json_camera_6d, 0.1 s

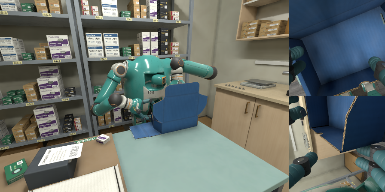R 53 89 814, 88 29 37, -37 92 16, 55, tips 0 -37 146, 12 35 147, -12 35 147. L 186 59 758, 4 100 3, -99 4 11, 92, tips 0 55 146, 12 -54 146, -12 -54 147. Base. Camera 392, -3 -95 -30
{"right": {"position": [0.053, 0.089, 0.814], "rotation": [0.293, 0.274, -0.916, -0.367, 0.917, 0.157], "gripper": 0.055, "thumb": [0.000, -0.037, 0.146], "index": [0.012, 0.035, 0.147], "middle": [-0.012, 0.035, 0.147]}, "left": {"position": [0.186, 0.059, 0.758], "rotation": [-0.113, 0.038, -0.993, -0.993, 0.036, 0.115], "gripper": 0.092, "thumb": [0.000, 0.055, 0.146], "index": [0.012, -0.054, 0.146], "middle": [-0.012, -0.054, 0.147]}, "base": [0.000, 0.000, 0.000]}

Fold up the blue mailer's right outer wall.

{"right": {"position": [0.035, 0.091, 0.811], "rotation": [0.293, 0.273, -0.916, -0.367, 0.917, 0.155], "gripper": 0.055, "thumb": [0.000, -0.036, 0.145], "index": [0.012, 0.035, 0.147], "middle": [-0.012, 0.035, 0.147]}, "left": {"position": [0.186, 0.059, 0.758], "rotation": [-0.113, 0.037, -0.993, -0.993, 0.036, 0.115], "gripper": 0.092, "thumb": [0.000, 0.056, 0.146], "index": [0.012, -0.054, 0.147], "middle": [-0.012, -0.054, 0.147]}, "base": [0.000, 0.000, 0.000]}
